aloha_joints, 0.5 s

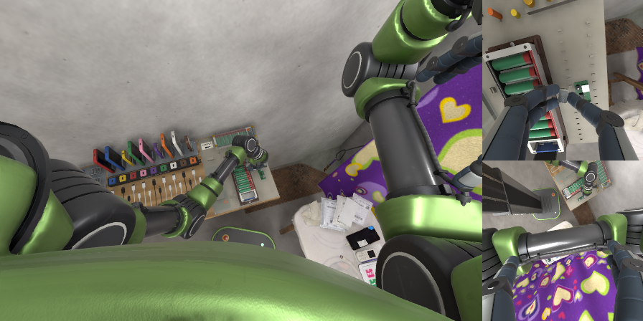R joints -3 76 130 -2 114 2, 271 -207 1622, 0 0 -100, 100 0 0, 126, tips 0 -75 146, 12 74 147, -12 74 147. L joints -23 6 78 33 -68 112, 470 8 901, -2 7 -100, 14 -99 -7, 10, tips 0 14 146, 12 -13 147, -12 -12 147. Torso joints 832. Base. Head 10 66. Camera 93 10 1814, 40 7 -91, 17 -99 0
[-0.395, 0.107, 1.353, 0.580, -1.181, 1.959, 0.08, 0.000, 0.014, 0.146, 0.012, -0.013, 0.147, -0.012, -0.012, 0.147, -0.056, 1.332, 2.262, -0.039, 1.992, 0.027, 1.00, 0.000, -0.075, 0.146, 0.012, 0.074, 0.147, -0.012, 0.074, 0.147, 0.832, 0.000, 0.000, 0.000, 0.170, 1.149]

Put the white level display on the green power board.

[-0.525, 0.094, 1.331, 0.426, -0.926, 2.371, 0.00, 0.000, 0.010, 0.144, 0.012, -0.009, 0.145, -0.012, -0.008, 0.146, -0.056, 1.331, 2.261, -0.040, 1.993, 0.027, 1.00, 0.000, -0.075, 0.146, 0.012, 0.074, 0.147, -0.012, 0.074, 0.147, 0.832, 0.000, 0.000, 0.000, 0.168, 1.147]
